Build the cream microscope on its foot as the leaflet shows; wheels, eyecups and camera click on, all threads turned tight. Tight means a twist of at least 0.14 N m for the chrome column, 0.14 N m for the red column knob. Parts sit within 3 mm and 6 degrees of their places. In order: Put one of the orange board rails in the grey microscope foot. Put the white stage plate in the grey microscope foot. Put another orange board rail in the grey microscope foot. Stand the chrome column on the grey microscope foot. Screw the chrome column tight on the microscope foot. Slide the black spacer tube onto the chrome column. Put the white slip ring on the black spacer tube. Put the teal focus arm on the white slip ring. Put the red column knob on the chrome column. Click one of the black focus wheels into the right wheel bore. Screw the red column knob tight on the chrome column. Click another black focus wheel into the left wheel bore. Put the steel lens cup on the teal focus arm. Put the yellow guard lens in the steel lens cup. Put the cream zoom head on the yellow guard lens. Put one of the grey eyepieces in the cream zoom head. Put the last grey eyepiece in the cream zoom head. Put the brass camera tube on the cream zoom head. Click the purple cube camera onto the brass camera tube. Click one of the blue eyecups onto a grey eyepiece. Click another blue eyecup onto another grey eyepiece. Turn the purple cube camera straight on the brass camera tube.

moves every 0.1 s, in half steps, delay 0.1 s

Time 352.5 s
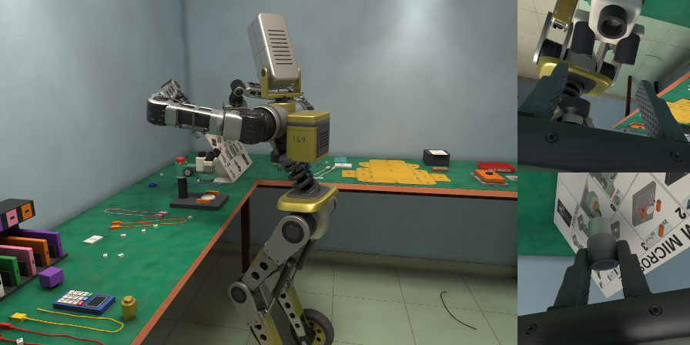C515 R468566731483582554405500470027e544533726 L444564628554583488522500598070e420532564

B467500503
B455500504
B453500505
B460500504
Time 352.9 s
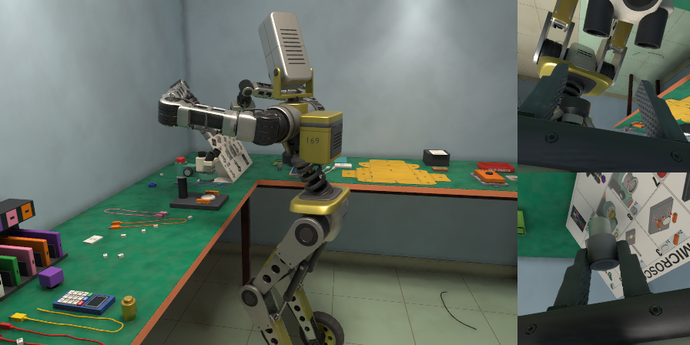C515 R481566722482582554405500469027e557533718 L459564619554583488521500598070e435532555

B474500502
R497502501
hold
hold
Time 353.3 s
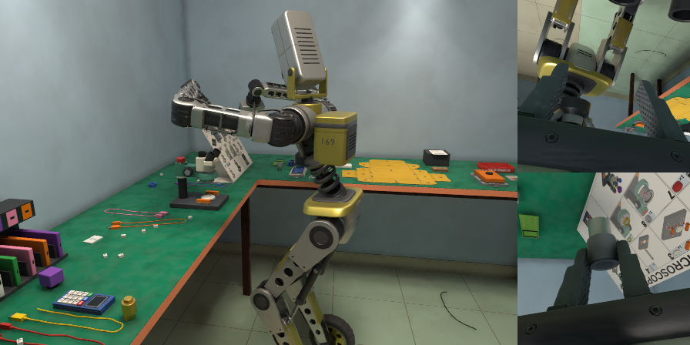C515 R487566719482582554405500468027e563533715 L465564616554583489520500598070e441532551

hold
hold
hold
R494496478496480491500 L490504473504500521500
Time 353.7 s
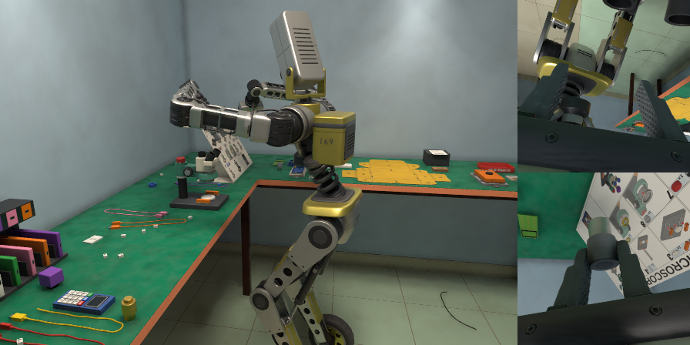C515 R486566719482582554405500468027e563533715 L464564616554583489520500598070e441532552

R490490457494460483500 L480506447510500543500
R487482439494446478500 L473504427514500556500
R483482433493438475500 L469502422513500561500e514468404
R483484430492434477500 L472502433510500554500
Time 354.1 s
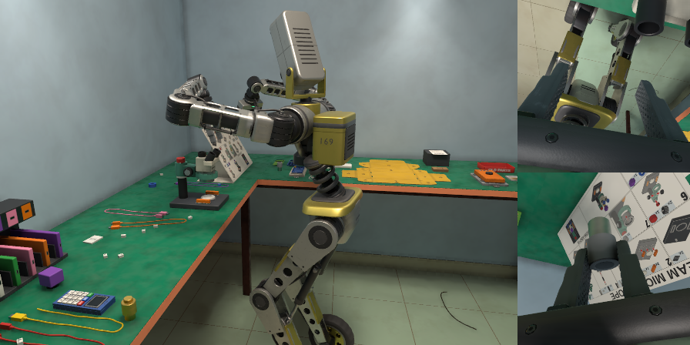C515 R484563708477588542424511436027e560531715 L459565602519598496520500598070e442527534

R482484427491432479500 L480500451508500539500
R483486426494430483500e480486495 L489500475504500521500
R483490426495430485500e478486494
R484494428495430488500e480490495
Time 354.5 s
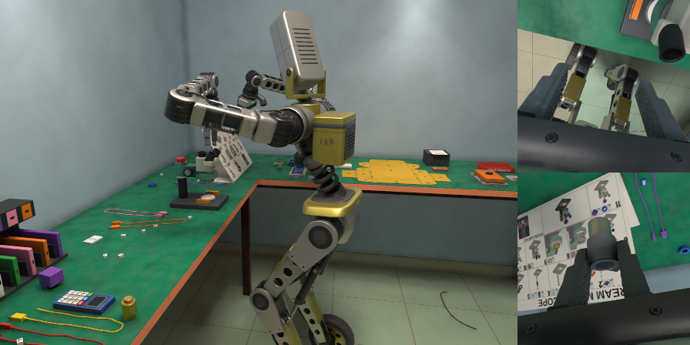C515 R480560692472593525468515407027e555528714 L456565595500600500520500598070e444525525

R482496432496428491500e480494495
R483496433499428495500
R484498431499428497500
R484500428497428501500
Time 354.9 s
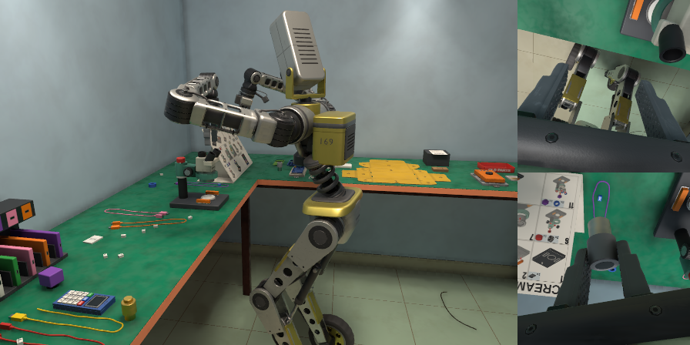C515 R477560677468594507521514403027e551528713 L456565595500600500520500598070e444525526

R484500428498430503500
R484502431500430507500
R484504431501428510500
R485506429499430513500e477512496
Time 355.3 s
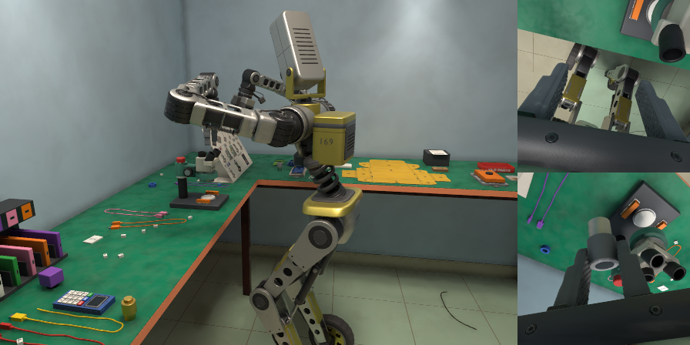C515 R473560662465593489566516427027e545530712 L456565595500600500520500598070e444525526

R485508427500430516500e475512495
R485512427501430519500e473514494
R485514427501432522500
R484516428501434526500
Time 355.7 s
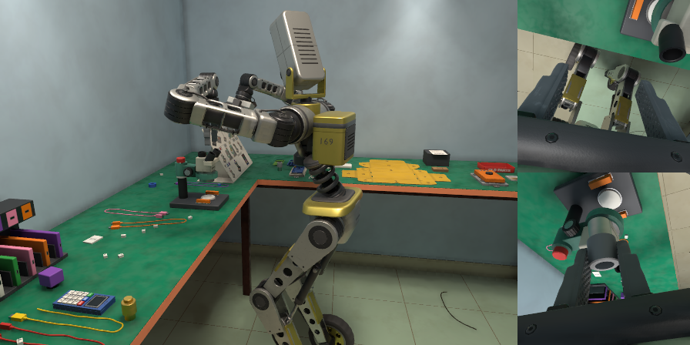C515 R470562646464588470591527469027e539534711 L456565595500600500520500598070e444525526

R484516431502434529500
R487516439502438529500
R487518451502446529500
R481528468501468519500
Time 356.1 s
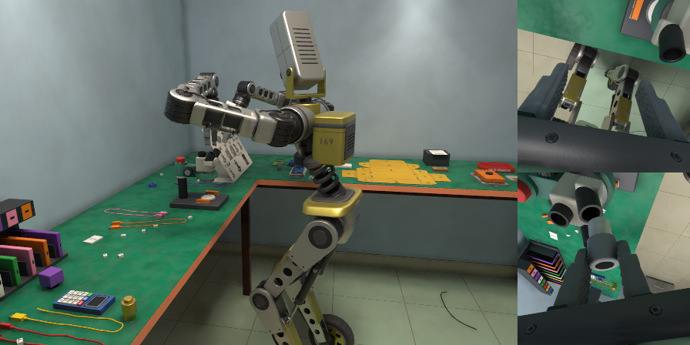C515 R467566632463581455588546511027e534541709 L456565595500600500520500598070e444525526

R478534485500488507500
R484524495
hold
hold
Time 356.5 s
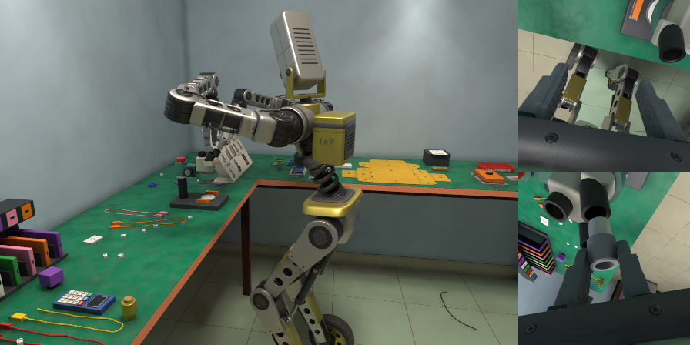C515 R464571630463580453586549516027e531544708 L456565595500600500520500598070e444525526

R502500501500500500500
hold
R496506502
R494510503
hold
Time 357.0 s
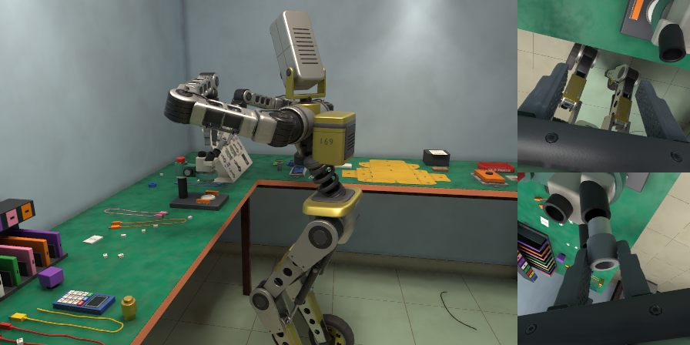C515 R463572631463580453586549516027e531545708 L456565595501600500520500598070e444525526

R499502502
hold
hold
R497500501
hold
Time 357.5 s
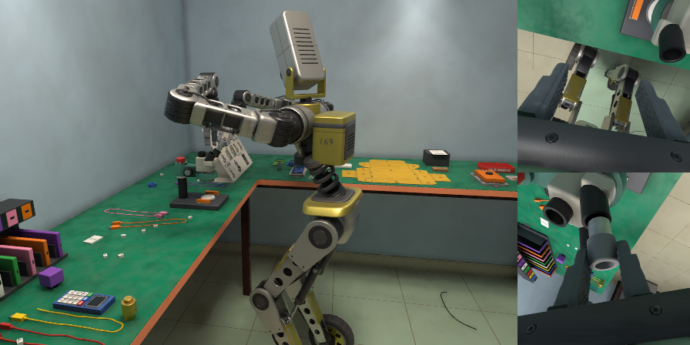C515 R463573631463580453586549516027e531545708 L456565595501600500520500598070e444525526

R497502501
R495506501
R495508501
R495508501
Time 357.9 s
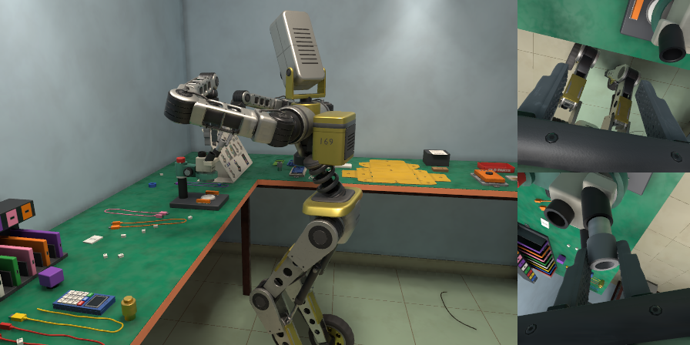C515 R462573631463580453586549516027e531545708 L456565595501600500520500598070e444525526

R497506501
hold
hold
hold
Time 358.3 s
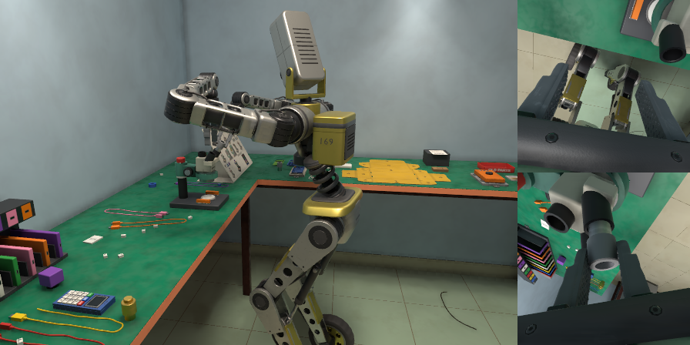C515 R461574631463580453586549516027e531546708 L456565595501600500520500598070e444525526

R495510501e498498499
R489518503
R489516503
R495512501
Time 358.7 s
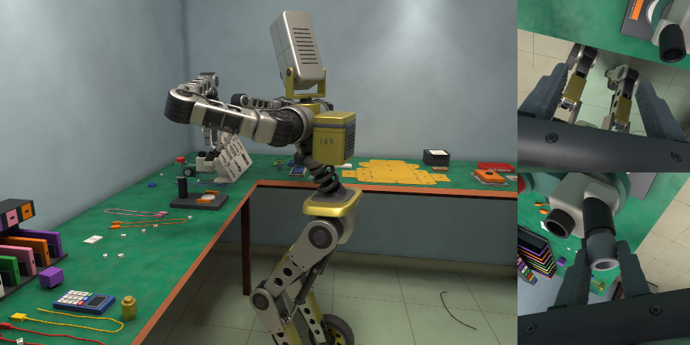C515 R460577632463580453586549516027e530546708 L456565595500600500520500598070e444525526

R497506501
hold
hold
R500500500500500500514
hold
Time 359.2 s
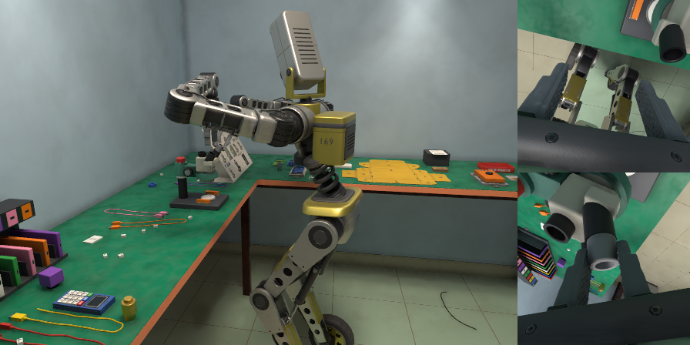C515 R459578632463580453586549516036e530547708 L456565595500600500520500598070e444525526

hold
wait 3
R505492499
R514476496
R524460495
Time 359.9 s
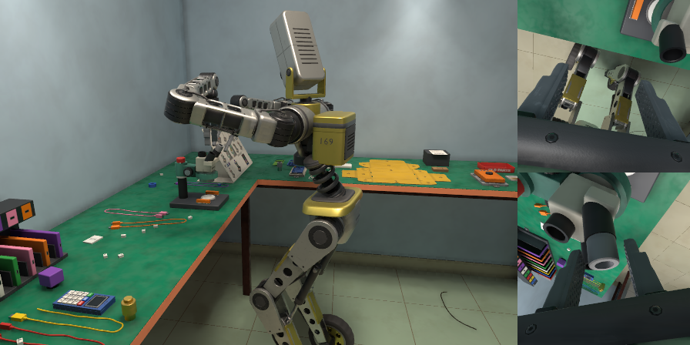C515 R460577632463580453586549516041e531546708 L456565595501600500520500598070e444525526

R529454494
R524462495
R511482497
R503494499
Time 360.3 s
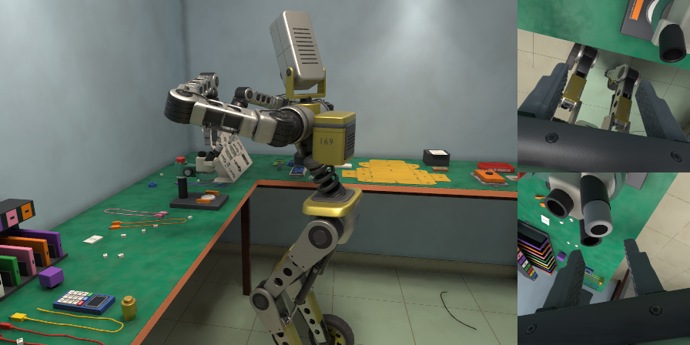C515 R465568631463580453586549516041e532542709 L456565595500600500520500598070e444525526

hold
hold
R512510528502500497540
R527522557506500494540
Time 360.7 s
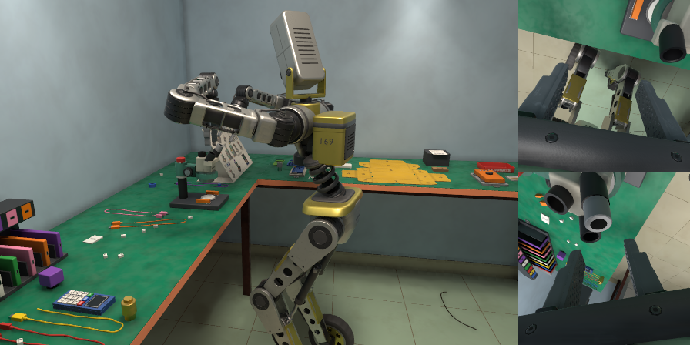C515 R466569633463580453586548516053e534543709 L456565595501600500520500598070e444525526

R542532587511500493540e574510529
R550538605512500491529e590508529
R554542614513500489500e596510525
R556542615513500489500e592508516
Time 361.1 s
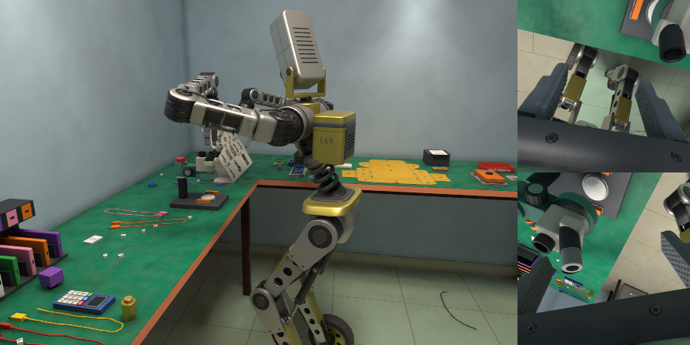C515 R476576654468586460589542519110e552545715 L456565595500600500520500598070e444525526

R556540615513500489500
R556538615513498489500
R553540616513498489500
R553542616515500490500
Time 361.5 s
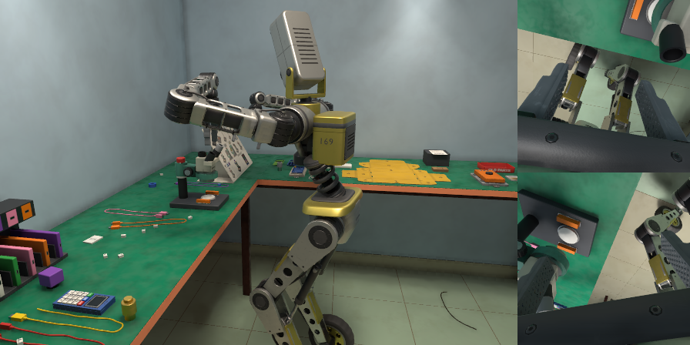C515 R488585679476592468591533524110e570547716 L456565595501600500520500598070e444525526

R554540614515500490500
R556540615513500489500
R556540615513500489500
R555540617515500490500
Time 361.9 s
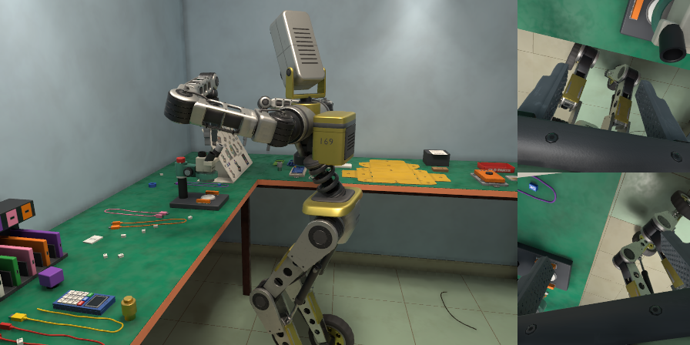C515 R500594704482596477594523526110e581547714 L456565595501600500520500598070e444525526

R554540614515500490500
R554540614513500489500
R556538615513500489500
R556538615513498489500
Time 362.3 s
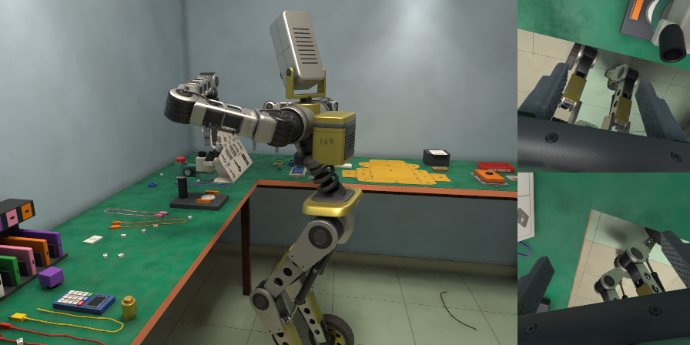C515 R512602729490599486595514528110e586548713 L456565595501600500520500598070e444525526

R553540616515498490500
R551540615514500492500
R549536607514500492500e483502506
R544530595512500491500e478500506
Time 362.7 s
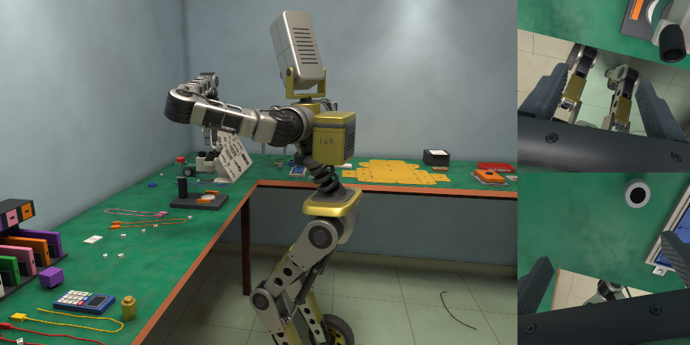C515 R524611753497600495595504530110e584549714 L456565595500600500520500598070e444525526

R528520567510500494500
R515514541
R505506519503500499500
hold
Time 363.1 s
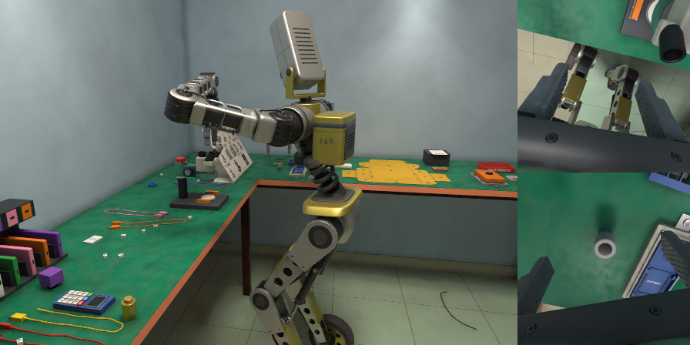C515 R529614763500600499595500530110e580549714 L456565595500600500520500598070e444525526

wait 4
R498500499
hold
hold
R501510491500518500460
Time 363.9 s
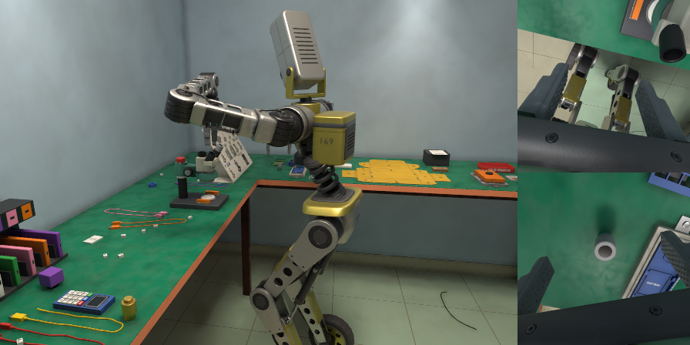C515 R528614763500600500595500530110e580549714 L456565595500600500520500598070e444525526

R501522482500538500460
R505532480500546500460
R504534481500544500475
R503540488500528500500
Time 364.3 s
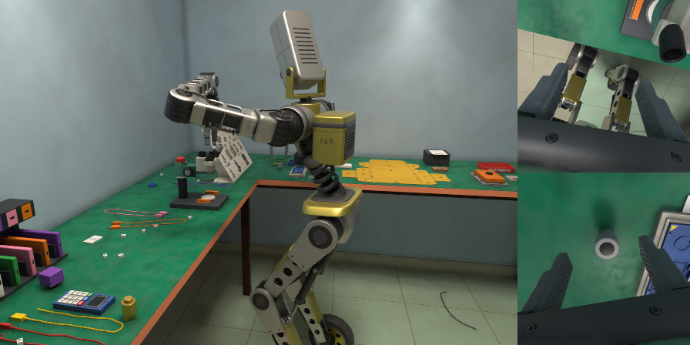C515 R529619760500600500600500504045e583550714 L456565595501600500520500598070e444525526

R501546494
R500542496
R501530498
R500514500
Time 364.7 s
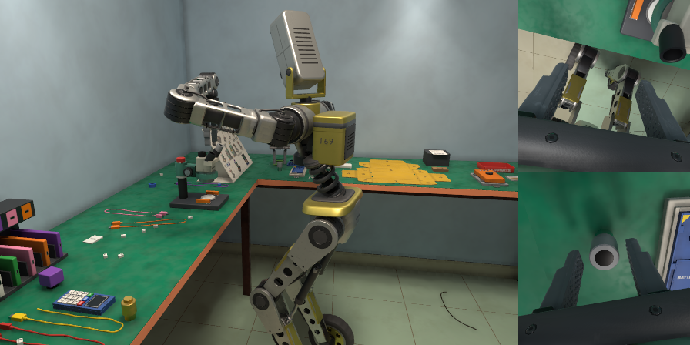C515 R529627758500600500600500496045e582552714 L456565595501600500520500598070e444525526

R500504500500500500460
R500500500500500500460
R500498500500500500467
hold
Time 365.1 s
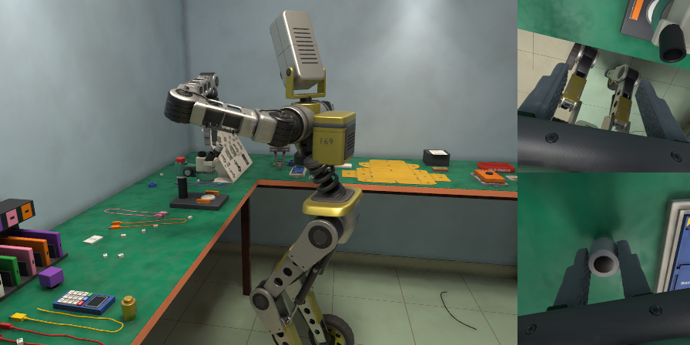C515 R529629758500600500600500496027e581552714 L456565595501600500520500598070e444525526

hold
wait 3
R492464486501500503500 L462500499
R483428469501498503500 L419500497
R472412445501498505500 L390502494
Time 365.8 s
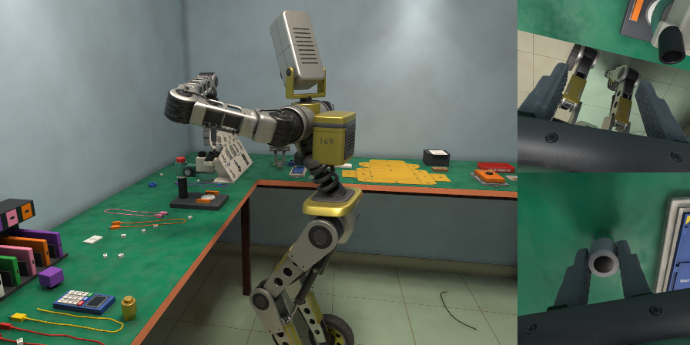C515 R528623756499600500600501496027e585550713 L451565595501600500520500598070e444527525

R461416424501498510500 L384502497e497508505
R457418415503496511500 L399500499
R456418412501496510500 L422500499
R455420409501496510500 L457500498
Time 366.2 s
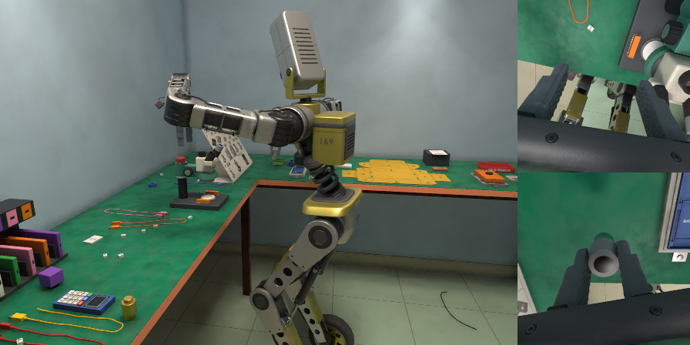C515 R520605740492600503600508499027e591546711 L429565595501600500520500598070e443528527

R454420411501496510500
R454418411502498513500
R454418411502498513500 L500500500
R454420411501496510500
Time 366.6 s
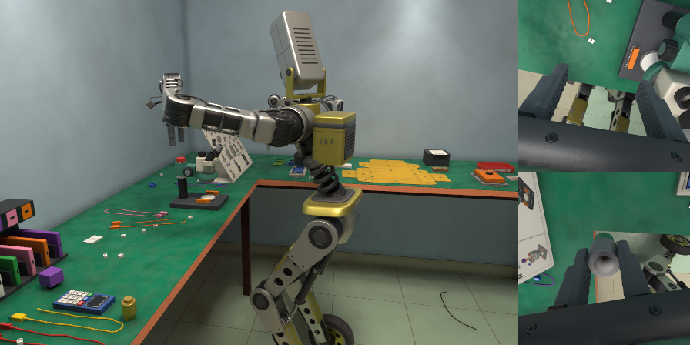C515 R510588721484599504599516501027e589545712 L425565594501600500520500598070e443528527

R454420411501496510500e454486515 Le500502500
R454426408503496511500
R452430403503496511500
R451442398503496511500
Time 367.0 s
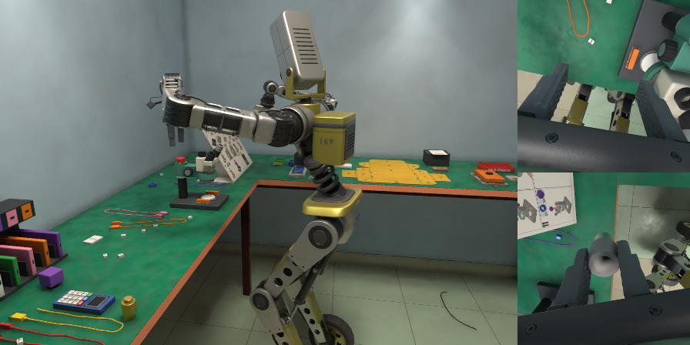C515 R500571702476597506597524504027e577542715 L425565594500600500520500598070e443529527

R448452394503496511500
R448464389503496511500e405470501
R448474387503496511500
R448484387502498513500
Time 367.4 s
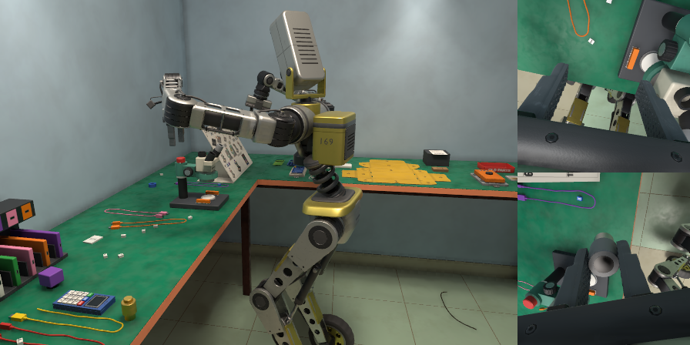C515 R490561678468594508595531508027e556536715 L425565594500600500520500598070e443529527

R447494384502498513500
R447498384501496510500
R448498382503496511500e388466447
R450498383503496511500
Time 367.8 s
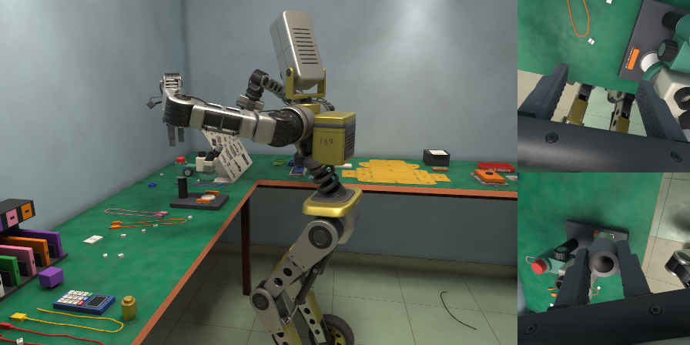C515 R478560654461591510592538510027e531530706 L425565594500600500520500598070e443529527

R450500383503496511500
R447502384504496514500
R448508387504496514500
R457526406503496511500
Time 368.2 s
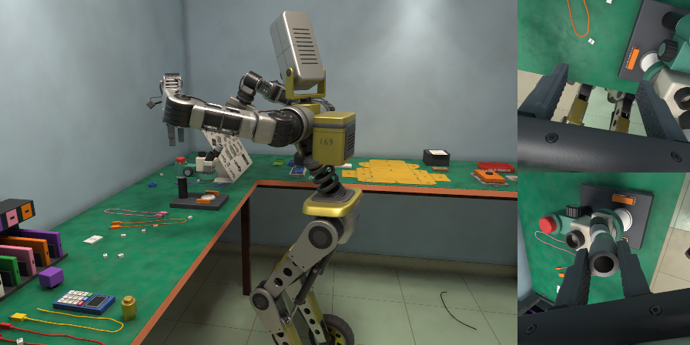C515 R467560628452587512588546514027e510524688 L425565594500600500520500598070e443529527

R466544432
R472552468
R478548494
R486528504
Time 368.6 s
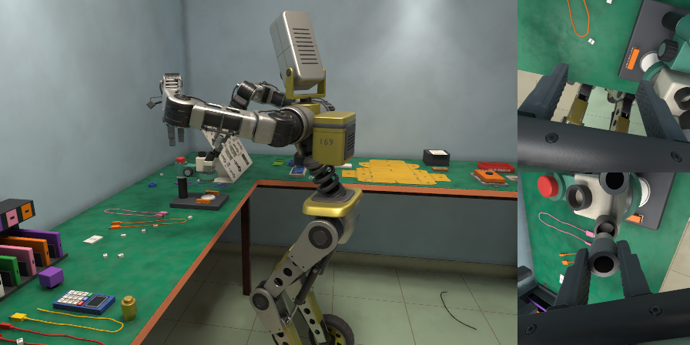C515 R460569616449585512586549516027e503528680 L425565594500600500520500598070e443529527

hold
R500500500
hold
R500502500
R497506501
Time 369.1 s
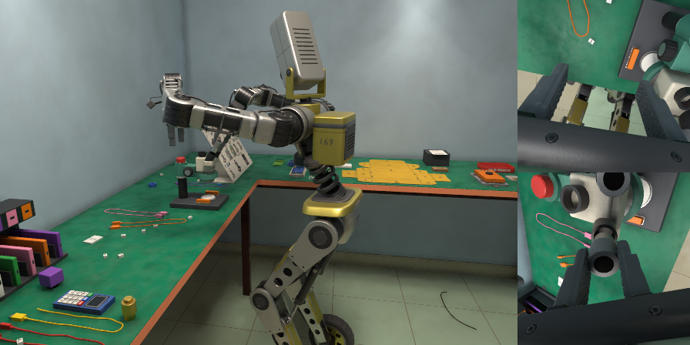C515 R459572617449585512586549516027e503529680 L425565594500600500520500598070e443529527

R496510502
R496506502
hold
hold
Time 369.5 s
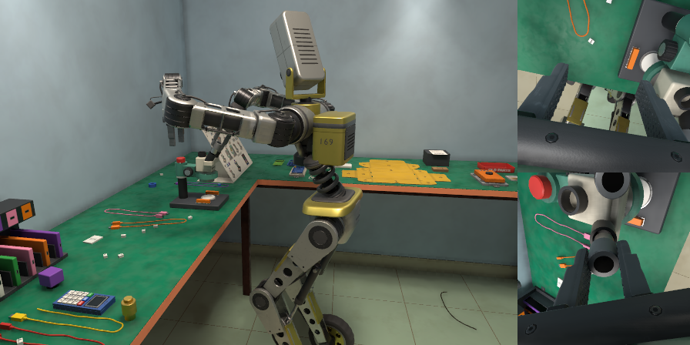C515 R458573617449585512586549516027e503530680 L425565594500600500520500598070e443529527

R500500500
hold
R499504502
R496506502
R495508501
R495510501
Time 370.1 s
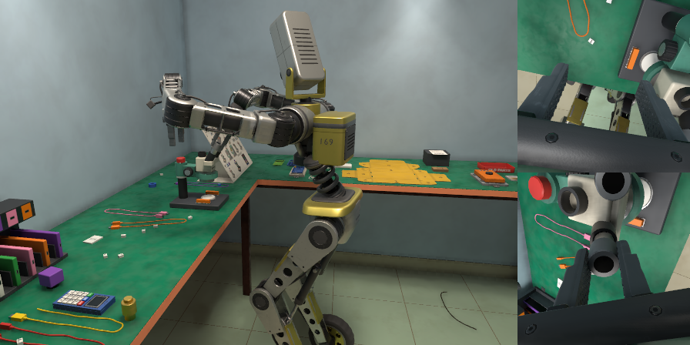C515 R458574617449585512586549516027e503531681 L425565594500600500520500598070e443529527

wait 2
R500500500
hold
R498502499
R495510501
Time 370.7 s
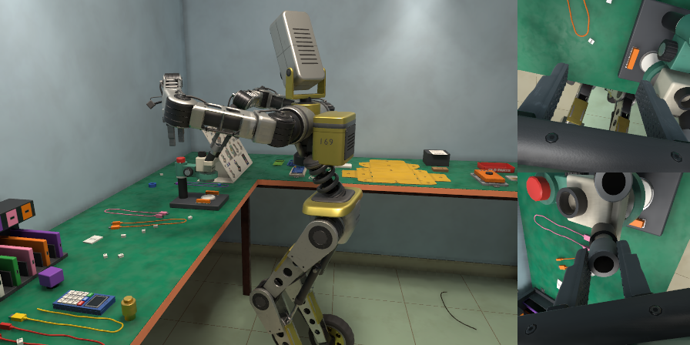C515 R457575617449585512586549516027e503531681 L425565594500600500520500598070e443529527

R489516503
R489516503
R493510500e500498500
R497506501
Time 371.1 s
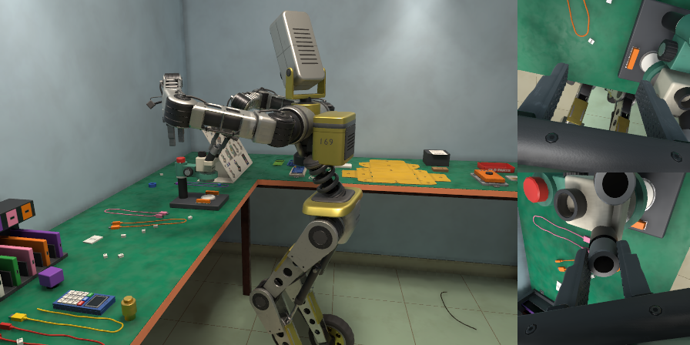C515 R455578618449585512586549516027e503533681 L425565594500600500520500598070e443529527

hold
hold
hold
R500500500500500500514
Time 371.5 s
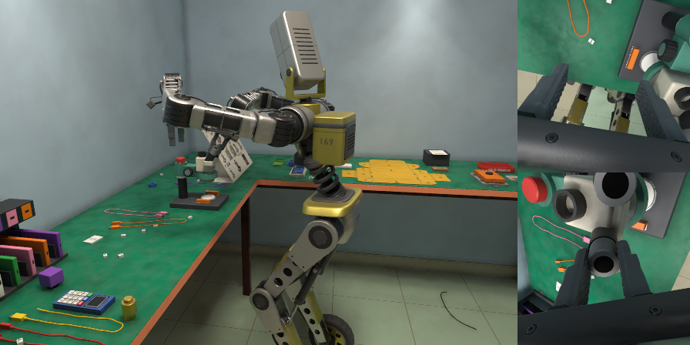C515 R455578618449585511586549516027e503532681 L425565594500600500520500598070e443529527

hold
hold
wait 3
R505490499
R518470497
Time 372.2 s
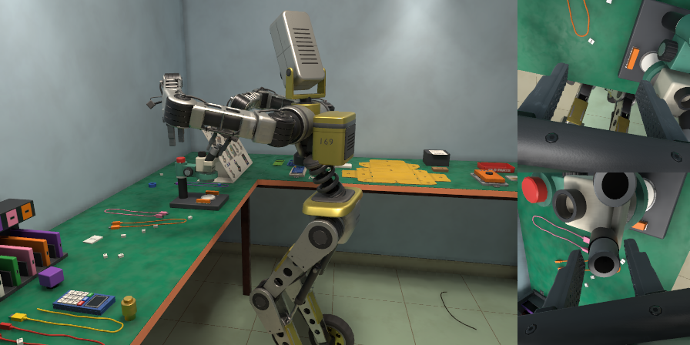C515 R455578618449585512586549516041e503532681 L425565594500600500520500598070e443529527

R532456512
R546456545
R549468579
R548484604
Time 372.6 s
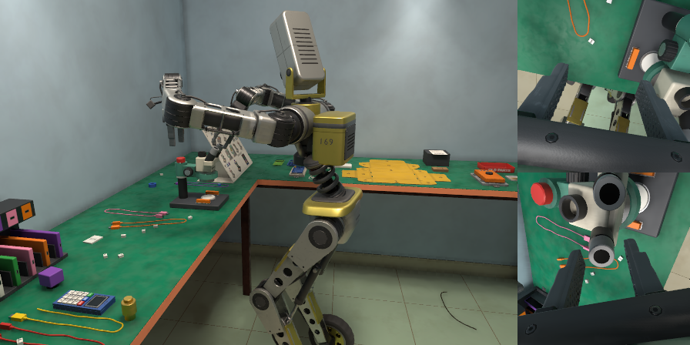C515 R463570624449585511586549516041e510528690 L425565594500600500520500598070e443529527

R544496616
R542502619
R538502605
R532502581
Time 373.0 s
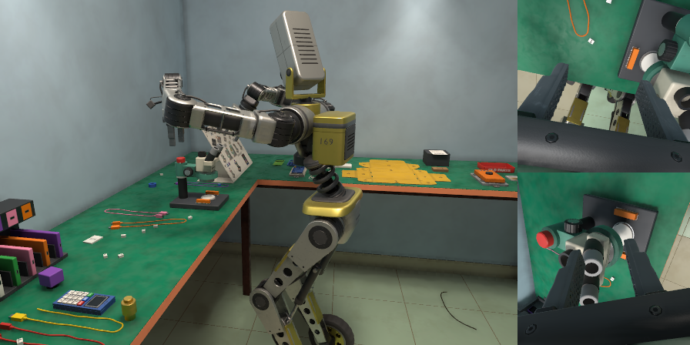C515 R472569648449585511586549515041e533534708 L425565594500600500520500598070e443529527

R519500550
R508500523e526498508
hold
hold
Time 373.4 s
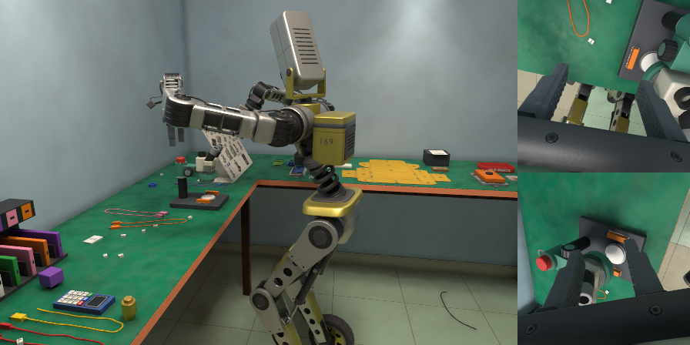C515 R476569657449585511586549516041e541534711 L425565594500600500520500598070e443529527

hold
B498500503
B489500513
B476499527
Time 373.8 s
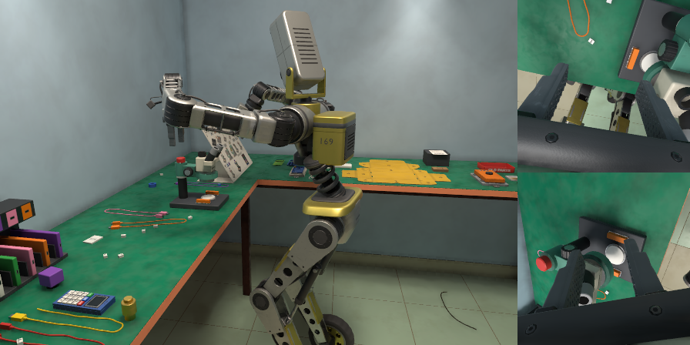C515 R476569657449585511586549516041e541534710 L425565593501600500520500598070e445529525

R502498497 L503498495 B463499541
R502498497 B452498552
B444497561
R501498498 B439496568
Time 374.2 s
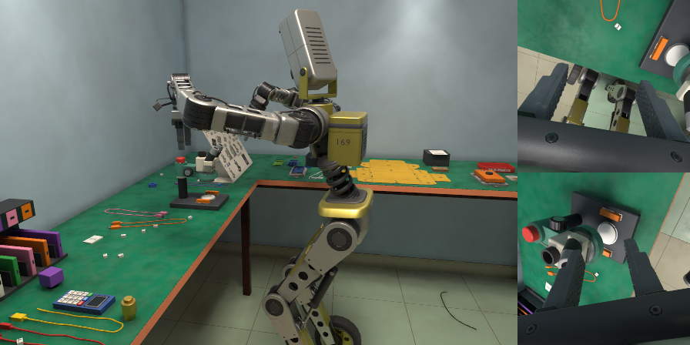C515 R482569639448585504583549527041e540534700 L441566570501600500507500600070e473529502

L503498499 B437496571
B437496571
R500500500 B439496568
B444496563
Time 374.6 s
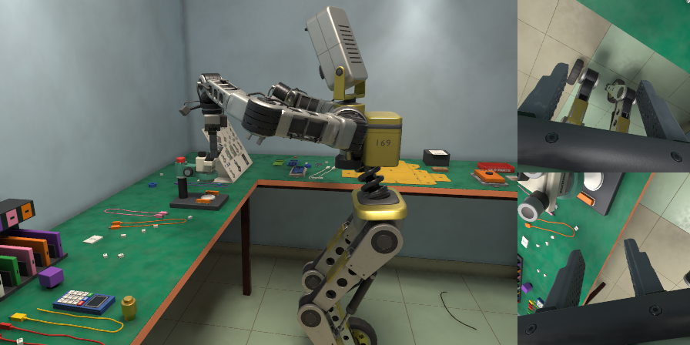C515 R498569613448585493575549544041e541534685 L473565537500600500485500599070e518529478

B451497554
R499502502 B461498543
L496502502 B473499530
B486500517
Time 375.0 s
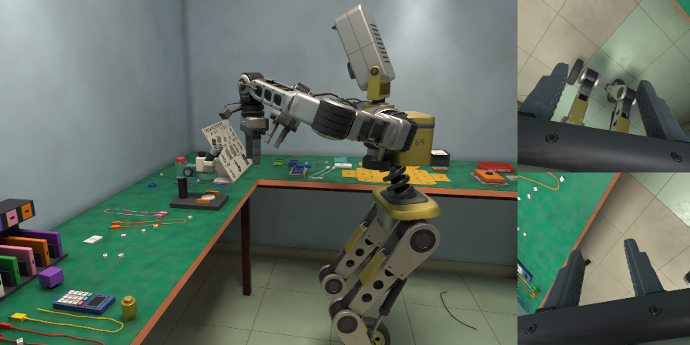C515 R514569598450585486568549555041e544534676 L500565519500600500471500596070e550529468

R496502502 L496502502 B499500507
L496502502 B510500508
B519500517
B527501528
